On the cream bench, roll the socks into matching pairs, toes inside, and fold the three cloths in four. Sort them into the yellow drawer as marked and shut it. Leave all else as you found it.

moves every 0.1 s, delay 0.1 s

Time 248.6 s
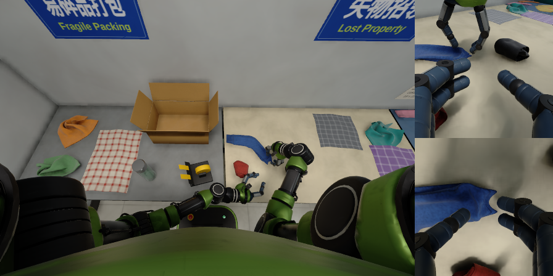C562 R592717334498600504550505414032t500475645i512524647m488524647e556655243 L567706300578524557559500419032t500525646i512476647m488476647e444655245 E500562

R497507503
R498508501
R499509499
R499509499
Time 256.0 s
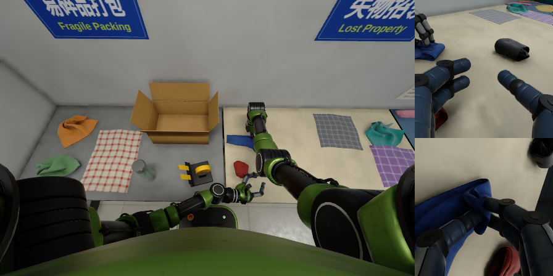C562 R579719356535571439536430438000t500491645i512508646m488508647e561641296 L567706299578524557559500419032t500525646i512476647m488476647e444655245 E500562

R497498503520500511500m500513500
R497499504520500511500t500495500i500506500m500506500
R497499504520500512500
R497499504520500512500
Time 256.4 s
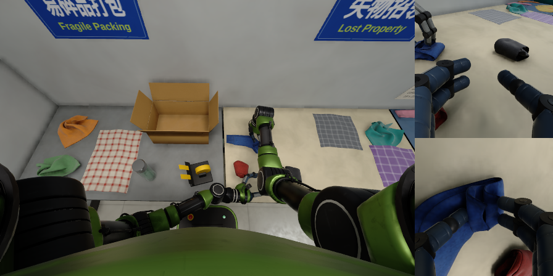C562 R578719358524588459544453424033t500474646i512524646m488524647e562648282 L567706300578524557559500419032t500525646i512476647m488476647e444655245 E500562

R496499504520500512500
R497499504520500511500
R497499503520500511500
R498499502520500511500
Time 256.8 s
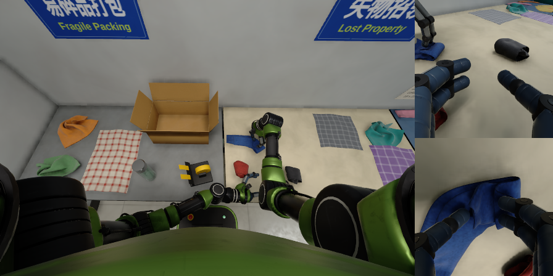C562 R576719360510598482549479415033t500474645i512525646m488524647e563652271 L567706300578524557559500419032t500525646i512476647m488476647e444655245 E500562

R499499500519500512500
R499499499518500511500
R500497499516500510500
R500493498512500507500
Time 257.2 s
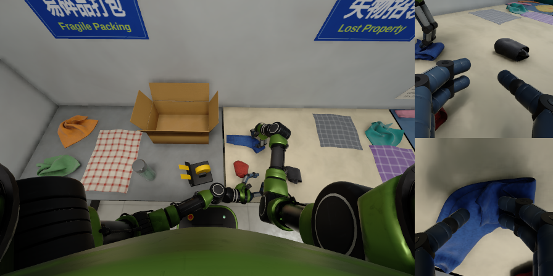C562 R576719362496600505550506414033t500474645i512525646m488524647e562654261 L567706300578524557559500419032t500525646i512476647m488476647e444655245 E500562

R500487498508500504500
R501484496506500503500
R503484493505499502500
R505487489504499502500
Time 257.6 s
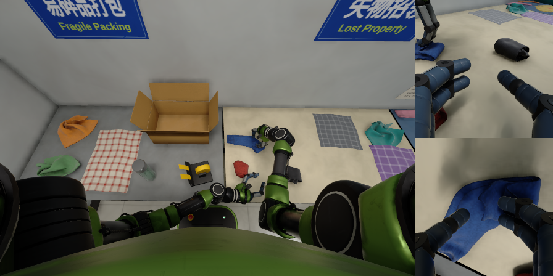C562 R576716361490598518549520415033t500474645i512525646m488524647e561655256 L567706300578524557559500419032t500525646i512476647m488476647e444655245 E500562

R507490485504499502500
R509494484504499503500
R509497482504499503500
R508500483504499503500
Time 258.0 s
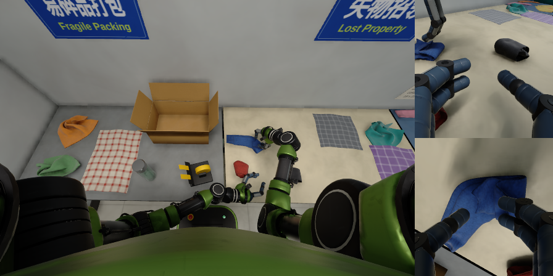C562 R578712357487597522549526417033t500474645i512525646m488524647e560655251 L567706300578524557559500419032t500525646i512476647m488476647e444655245 E500562

R507503485504499502500
R506506487504499502500
R505507490504499502500
R503506493
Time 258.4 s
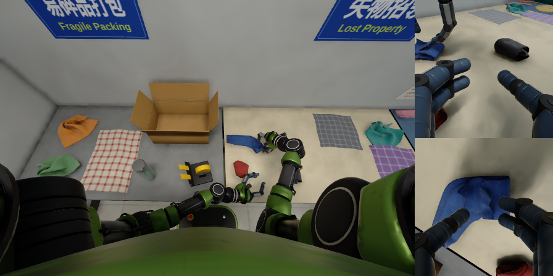C562 R581713352483595527550532419033t500474645i512525646m488524647e558655247 L567706300578524557559500419032t500525646i512476647m488476647e444655245 E500562

hold
hold
hold
R501501495
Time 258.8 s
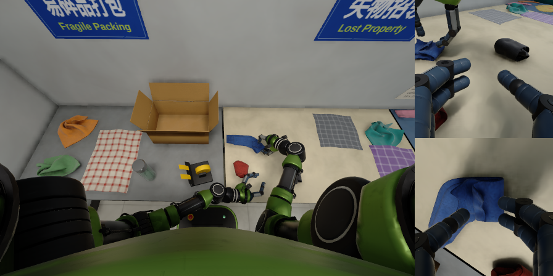C562 R582714351482594529550534420033t500474645i512525646m488524647e558655246 L567706300578524557559500419032t500525646i512476647m488476647e444655245 E500562

R503502492501500500500
R505504489501500501500
R506505489
R505508490
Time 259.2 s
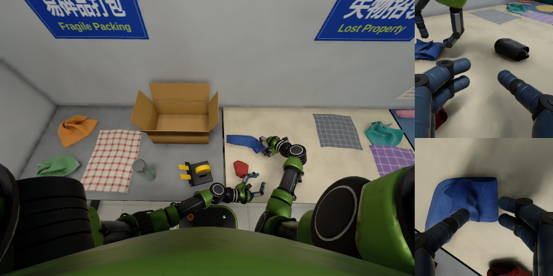C562 R583716348481594530549535420033t500474645i512525646m488524647e557655245 L567706300578524557559500419032t500525646i512476647m488476647e444655245 E500562

R503510493
R500512496
R499512499
R497509503
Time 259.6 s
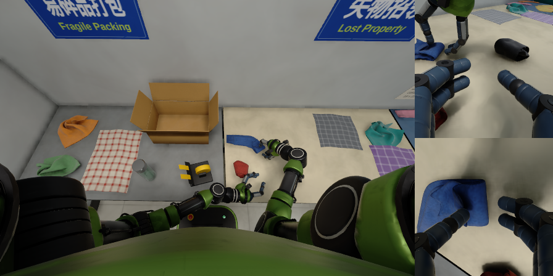C562 R584719346481593530549536421033t500474645i512525646m488524647e557655245 L567706300578524557559500419032t500525646i512476647m488476647e444655245 E500562

R495506507501500500500
R493503510
R492502510
hold
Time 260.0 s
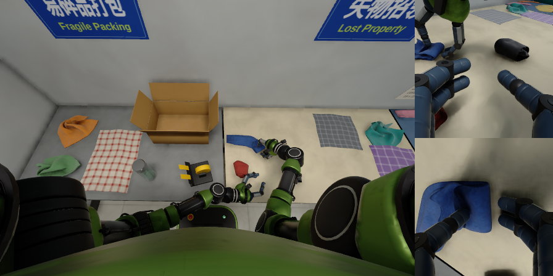C562 R582722349481593530549536421033t500474645i512525646m488524647e558655246 L567706300578524557559500419032t500525646i512476647m488476647e444655245 E500562

R497500502
hold
hold
R499499500t500504500i500497500m500496500
R498499501i500496500m500495500
